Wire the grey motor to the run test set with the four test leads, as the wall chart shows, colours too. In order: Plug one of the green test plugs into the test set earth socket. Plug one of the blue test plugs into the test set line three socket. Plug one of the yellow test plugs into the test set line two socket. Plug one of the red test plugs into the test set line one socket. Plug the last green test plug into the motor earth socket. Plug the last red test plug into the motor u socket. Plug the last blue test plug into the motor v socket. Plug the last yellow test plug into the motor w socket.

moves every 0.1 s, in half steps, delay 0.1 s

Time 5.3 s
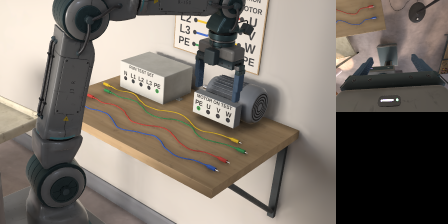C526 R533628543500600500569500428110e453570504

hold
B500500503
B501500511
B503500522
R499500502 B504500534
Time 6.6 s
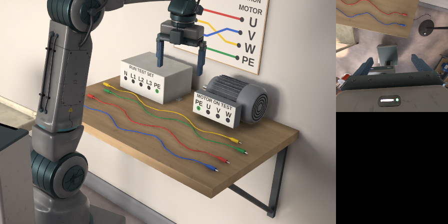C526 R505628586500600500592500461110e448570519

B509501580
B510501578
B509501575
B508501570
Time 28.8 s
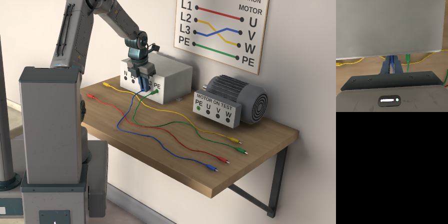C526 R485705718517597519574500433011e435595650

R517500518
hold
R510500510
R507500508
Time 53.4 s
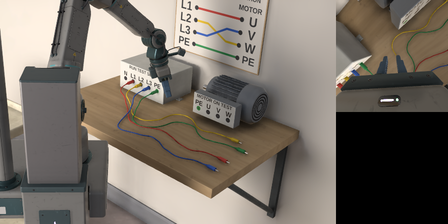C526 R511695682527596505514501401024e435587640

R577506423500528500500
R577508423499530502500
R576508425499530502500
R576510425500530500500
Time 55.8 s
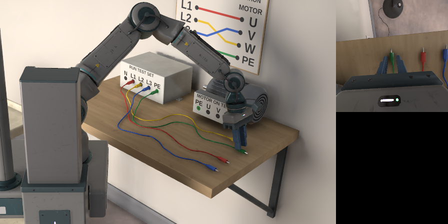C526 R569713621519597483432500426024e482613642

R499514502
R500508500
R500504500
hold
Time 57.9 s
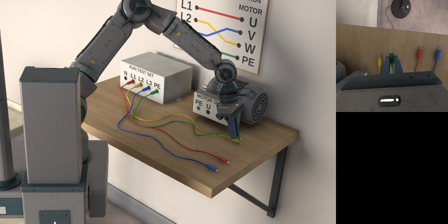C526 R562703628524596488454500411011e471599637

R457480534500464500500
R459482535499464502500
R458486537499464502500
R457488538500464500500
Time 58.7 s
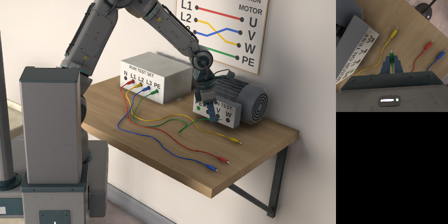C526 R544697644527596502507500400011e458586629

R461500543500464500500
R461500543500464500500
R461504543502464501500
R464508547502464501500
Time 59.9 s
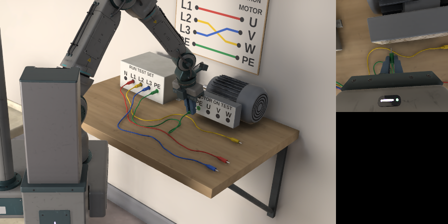C526 R529705671519596520573500432011e463587626

R500500500
R500500500
hold
R501500503
R502500505
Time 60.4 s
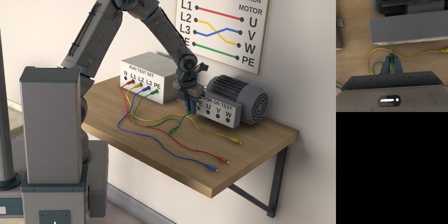C526 R529705671518596520574500433011e464587626

R503500506501500498500
R505500507
R505500507
R507500508
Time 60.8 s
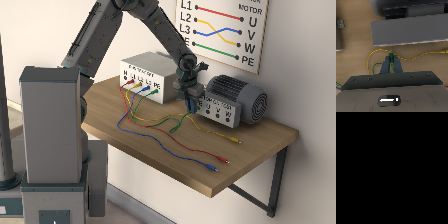C526 R530705672519596521574500433011e464588627

R507500508
R507500508
R507500508
R509500509
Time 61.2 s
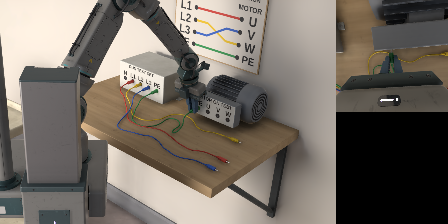C526 R532705674519596521574500433011e465589628

R510500510
R510500512
R511500513
R515500515
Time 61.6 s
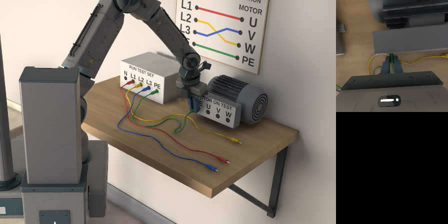C526 R533705675518596520574500433011e465590629

R516500517
R514500516
R511500513
R509502509
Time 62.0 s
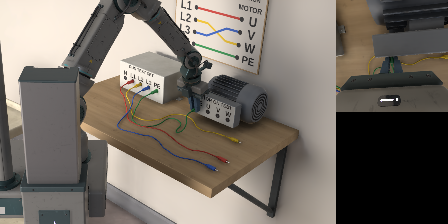C526 R533705676518597519574500433011e466591630

R506502506
R503502504
R500500500
R498500499
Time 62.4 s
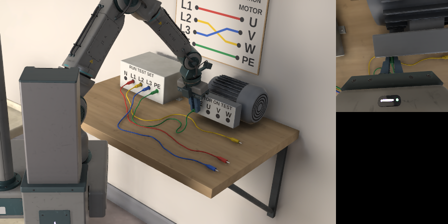C526 R533705676519596520574500433011e465590629

hold
hold
R496500498500500500513
hold
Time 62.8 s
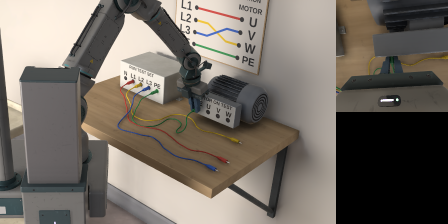C526 R533705675519596521574500433024e465590629

hold
R500500500
R498492495500504500500
R497478485500508500500
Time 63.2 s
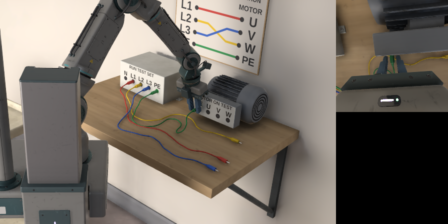C526 R533704675520596520572500431024e465589629

R494466472500516500500
R498464456500526500500
R502470445500532500500
R509476441500536500500
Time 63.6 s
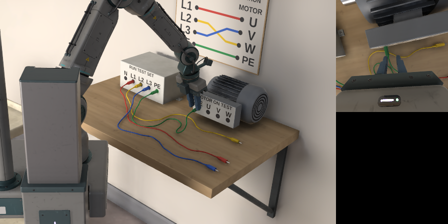C526 R533697665523596516557500418024e459584625

R514484440499538502500
R516490436499538502500e484496500
R518494437499538502500
R519496438500540500500
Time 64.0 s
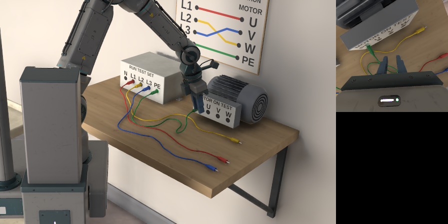C526 R535695653526596510535500406024e455583624

R522502437500540500500
R522504437500538500500
R522506437499538502500
R521508439499538502500
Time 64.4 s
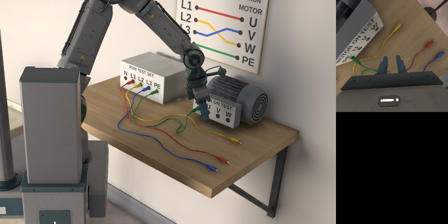C526 R541696637527596501502501400024e456584625

R523512440500538500500
R521514439500538500500
R521516439500538500500
R523518440499538502500
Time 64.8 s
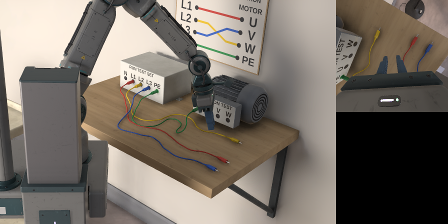C526 R545698625526596495477501403024e460586628

R524520442499538502500
R523524444500540500500
R520528445500538500500
R517532446500538500500
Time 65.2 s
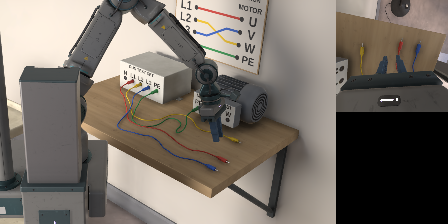C526 R549704613523597487450500413024e467592631

R515532456500536500500
R510526469500528500500
R506518485500518500500
R501508494
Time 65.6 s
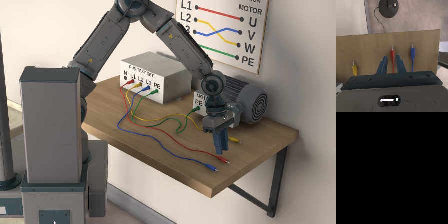C526 R552709606519597483433500426024e473598634

hold
hold
hold
R502510496
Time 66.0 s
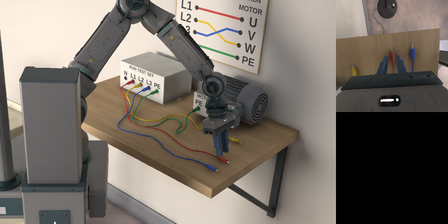C526 R552710606519597483432500426024e473598634

R503520495498502499500
R502524496
R500522500
R500518500
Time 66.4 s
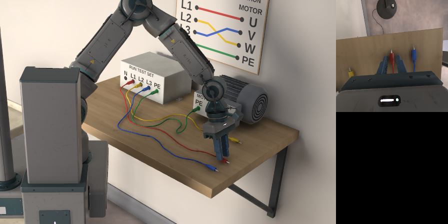C526 R552714605519596482432500427024e475600635

R500514500
R500508500
hold
R500504500
R500504500499500502476
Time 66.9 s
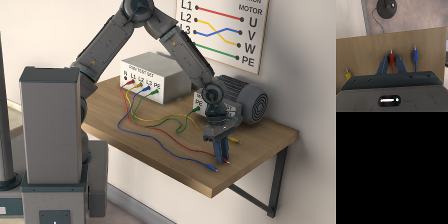C526 R552716605520596482432500427024e476601635

hold
hold
hold
R501496503
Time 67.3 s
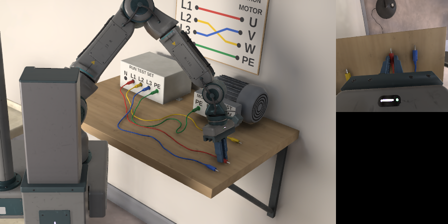C526 R552716605519596481432499427011e476602635

R500482504500498500500
R495464509500490500500
R492454516500480500500
R489456526500472500500
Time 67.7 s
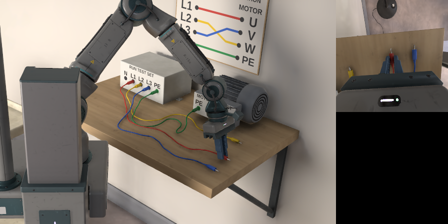C526 R551711606520596483436499423011e472597634

R485462533500468500500
R482468538500466500500
R482472543500464500500
R481476544500464500500
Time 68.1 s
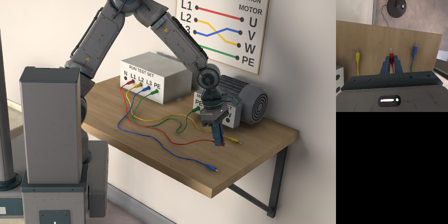C526 R548703614524596488456499410011e465590629

R479480548500464500500
R481484549502464501500
R481486549502464501500
R480490551500464500500
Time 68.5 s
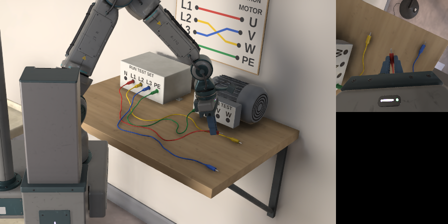C526 R544699624526596495482500402011e460585625

R479492552500464500500
R481494553500464500500
R483496552501464498500
R485500553501464498500
